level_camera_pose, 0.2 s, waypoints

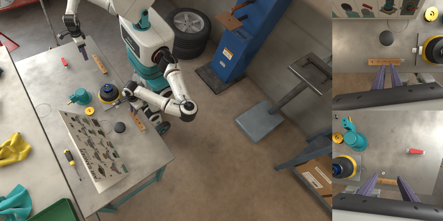R -456 1034 937, 0 100 0, -55 0 83, 70. L -104 1094 561, 0 100 1, -68 -1 73, 18. Base. Camera 1203, 7 88 46, 100 -8 0
R386759484500600500445500583070 L474774390500600501432499573018 B500500500

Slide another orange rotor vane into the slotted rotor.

L481777383500600500442500582021
